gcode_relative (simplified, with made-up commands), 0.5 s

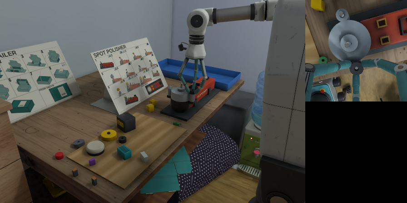R 439 -436 873, 0 0 -100, -68 -73 0, 23, tips 0 -17 199, 16 9 199, -15 9 199. Base. Camera -3 468 1297, 53 -73 -44, -81 -59 0

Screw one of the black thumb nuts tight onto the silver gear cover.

G91 G1 X0.1 Y0.0 Z0.4 A0.0 B0.0 C-61.5 S8.1
M100 (thumb) 0.0 2.5 -0.8
M100 (index) -2.7 -1.4 -1.3
M100 (middle) 2.7 -1.6 -1.1
